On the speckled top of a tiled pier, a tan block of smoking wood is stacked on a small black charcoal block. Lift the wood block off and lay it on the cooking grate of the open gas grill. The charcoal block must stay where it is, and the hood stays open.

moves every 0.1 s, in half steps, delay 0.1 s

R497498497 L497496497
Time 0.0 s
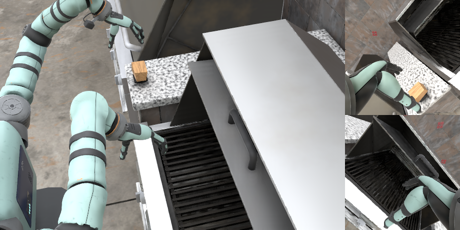C545 R467694410500600500598500521081t513490603i518589604m503590605e446661331 L449689519500600500402500479081t513510603i518411604m503411605e372689537

L500504500t500494501i500506501m500506500
L504514504503500500500t500489501i500511501m500511500
L509534514507498501500t500493502i500505501m500504500
L516556524513494504500t500484502i500509501m500506500
L519564526516494504500t500497500i500502500
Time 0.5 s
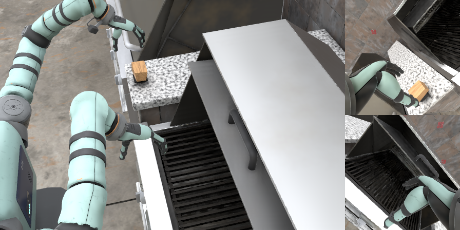C545 R467694410500600500598500521081t513490603i518589604m503590605e446661331 L450695522499600503403500477071t513502605i518419606m503418605e371691537

L518562522514496502500t500494500i500505500
L512548517510496501500t501486499i500510500m500506500
R498496496 L506530508507498501500t500503499i500499500m500501500
L501514501t500496500i500504500m500504500
L499504499t499510499i500494499m500498500
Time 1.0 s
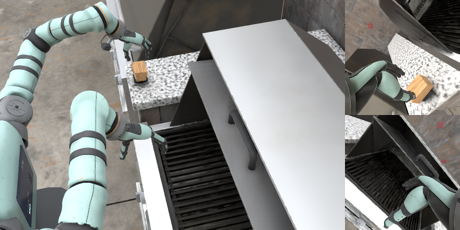C545 R467694410500600500598500521081t513490603i518589604m503590605e446661331 L454709528496599513403500474054t513491605i518427606m504423605e370695538

hold
hold
hold
hold
L498494496
L497492494
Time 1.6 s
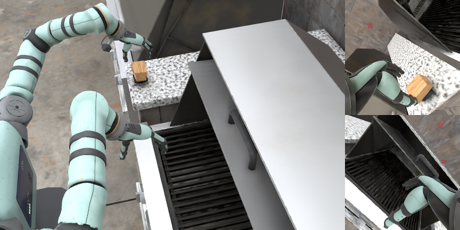C545 R467694410500600500598500521081t513490603i518589604m503590605e446661331 L454709528496599513403500474064t512499605i518422605m504422605e370695538

hold
hold
L497504497
L497514497
L497528500503500500500
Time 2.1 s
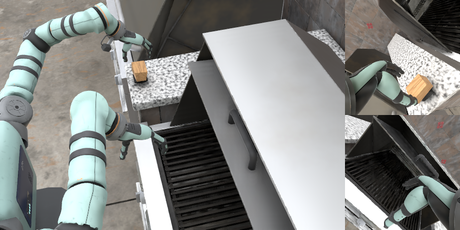C545 R467694410500600500598500521081t513490603i518589604m503590605e446661331 L454709528496599513403500474064t512499605i518422605m504422605e369695538

L497542503504502501500
L496542504504502501500
L496536504
L496526502
L496514499
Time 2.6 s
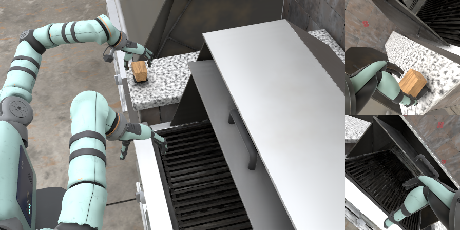C545 R467694410500600500598500521081t513490603i518589604m503590605e446661331 L454720529496599516403500475064t512499605i518422605m504422605e366697539

L499504499
hold
hold
hold
R497498497 Lt501496500i500506500m500505500
hold
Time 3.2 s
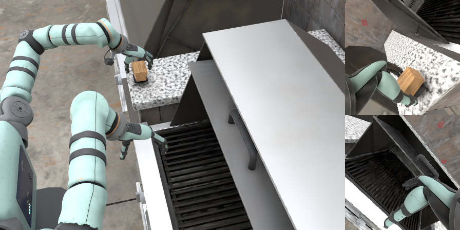C545 R467694410500600500598500521081t513490603i518589604m503590605e446661331 L454723529495599516403500475064t512499605i518422605m504422605e365697539

Lm500505500
Lt500496500i500505500m500505500
Lt500496500i500505500m500505500
Lt500496500i500505500m500505500
Lt500496500i500505500m500505500
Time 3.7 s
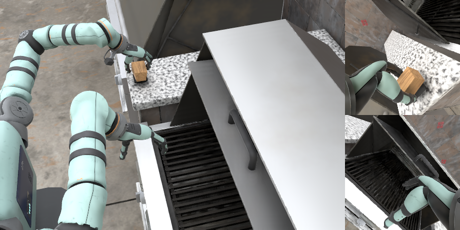C545 R467694410500600500598500521081t513490603i518589604m503590605e446661331 L454722529496599516403500475051t513494605i518430605m504429605e365697539

Lt500496500i500505500m500505500
Lt500496500i500505500m500505500
Lt500501500i501500500m500505500
Lt500495500i500502500m500501500
L497498497t500487499i500507499m500503499
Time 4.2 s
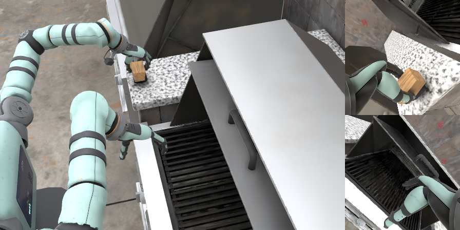C545 R467694410500600500598500521081t513490603i518589604m503590605e446661331 L454722529496599516403500475043t513491605i518435605m504435606e365697539

Lt501478496i499512497m500505498
Lt501479496i499513497m500506498
L497492497t502478496i499515497m500509498
L497484497
L498472496t501479496
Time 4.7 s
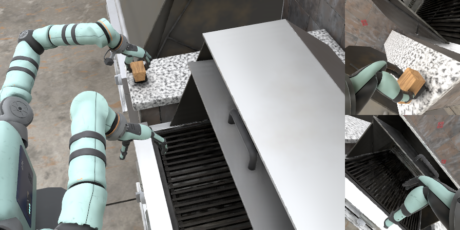C545 R467694410500600500598500521081t513490603i518589604m503590605e446661331 L454722529495599516403500475041t513488604i517436605m503435605e365697539

L500456492m500508498
L500452489
L498462490
L500476492
L498488496
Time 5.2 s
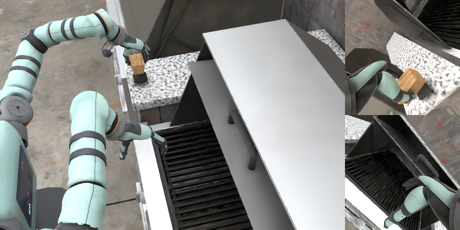C545 R467694410500600500598500521081t513490603i518589604m503590605e446661331 L454713528495599516403500475040t513489605i517436605m503435605e368696538

hold
hold
hold
L504494487
L513492474
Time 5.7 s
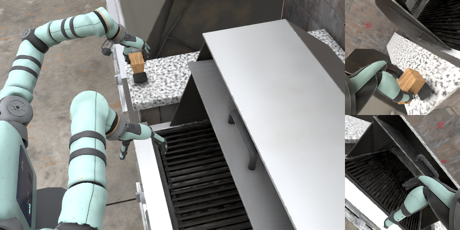C545 R467694410500600500598500521081t513490603i518589604m503590605e446661331 L454712528496599516403500475040t513489605i517436605m503435605e368696538

L524492454500496500500
L533492435500494500500
L540494417501492499500
L541498407501490499500
L539502405500490500500e592498466
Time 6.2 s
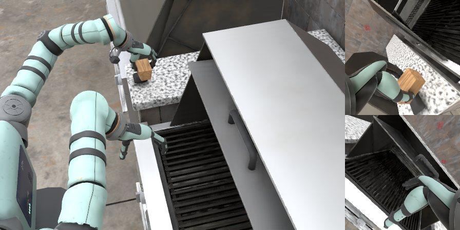C545 R467694410500600500598500521081t513490603i518589604m503590605e446661331 L462711514495599516404500471040t513489605i517436605m503435605e384697536

L538508404500488500500
L536514405499486499500
L538520407499488499500
L538530410499488499500
L540538414499486499500t500479495
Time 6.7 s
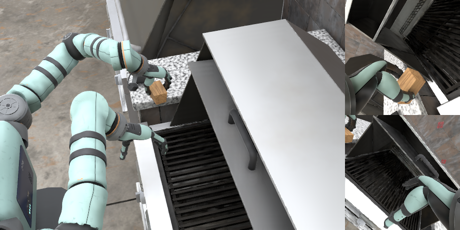C545 R467694410500600500598500521081t513490603i518589604m503590605e446661331 L473715489493599515408499460040t513489605i517436605m503435605e407694525

L546548422500488500500e570516440
L549556430500488500500e564534440
L549562442499490499500
L551568452499492499500
L544574465500494497500
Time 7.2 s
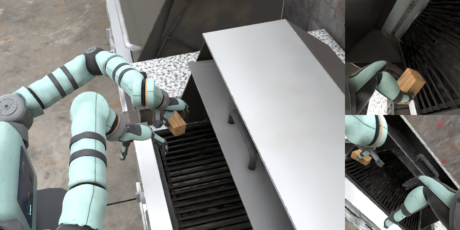C545 R467695410500600500598500521081t513490603i518589604m503590605e446661331 L487730468490598514414499449040t512489604i517436605m503435605e425698508

L533574476500496497500
L519564488499498499500
L508548497
L501534501
L499520501
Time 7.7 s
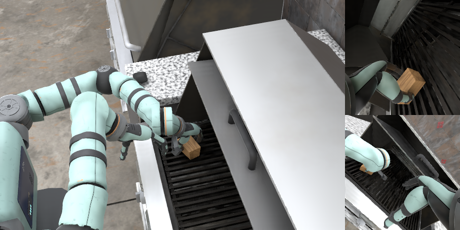C545 R467694410500600500598500521081t513490603i518589604m503590605e446661331 L496749462490599514416500446040t512489604i517436605m503435605e431710500

L497508500
hold
hold
Lt501489499i500507499m500504499
L497496500t501500500i500500501m500501500
Lt500501500i500499500m500499500
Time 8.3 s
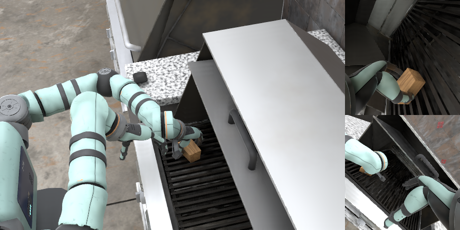C545 R467694410500600500598500521081t513490603i518589604m503590605e446661331 L496752462491599514416500446041t511489604i517436605m503435605e431712500

L499494499t500501500i500498500m500498500
L497488497t500501500m500498500
L497480497t500502500i500497500m500497500
L494462495t500507500i500492500m500492500
L488442492t501511500i500487500m500487500
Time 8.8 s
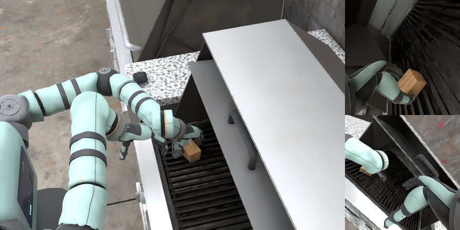C545 R467694410500600500598500521081t513490603i518589604m503590605e446661331 L496750462491599514416500446046t512492604i517434605m503433605e431711500

L471426490t501509500e497454500
L454418490e492444506
L446426493
L445442495t500500501
L457458496
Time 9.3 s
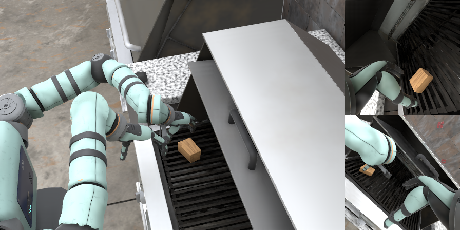C545 R467695410500600500598500521081t513490603i518589604m503590605e446661331 L487732459491599514416500446069t513502604i517421605m503420605e429697502

L472474498t500499500
L487488499
hold
hold
hold
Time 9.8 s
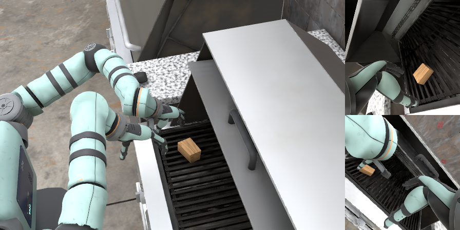C545 R467694410500600500598500521081t513490603i518589604m503590605e446661331 L481726459491599514416500446068t513501604i517421605m503420605e426690504

hold
hold
L494496500
L496496502
hold
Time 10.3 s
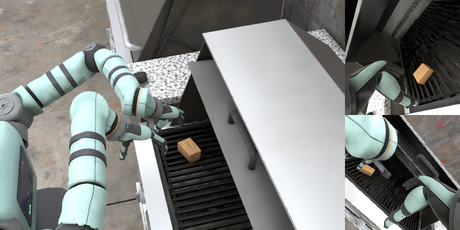C545 R467694410500600500598500521081t513490603i518589604m503590605e446661331 L481726459491599514416500446068t513501604i517421605m503420605e426690504

hold
hold
hold
hold
hold
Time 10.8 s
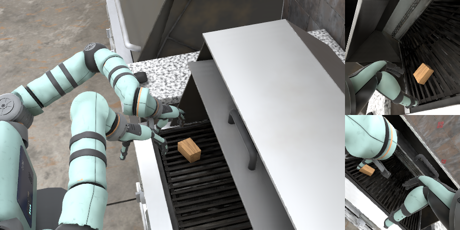C545 R467694410500600500598500521081t513490603i518589604m503590605e446661331 L481726459491599514416500446068t513501604i517421605m503420605e426690504

hold
hold
hold
hold
hold
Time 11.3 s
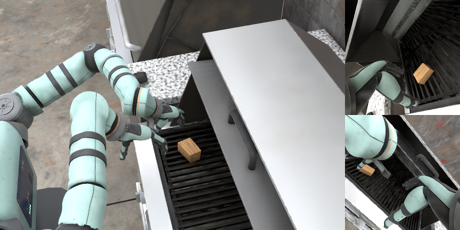C545 R467694410500600500598500521081t513490603i518589604m503590605e446661331 L481726459491599514416500446068t513501604i517421605m503420605e426690504

done
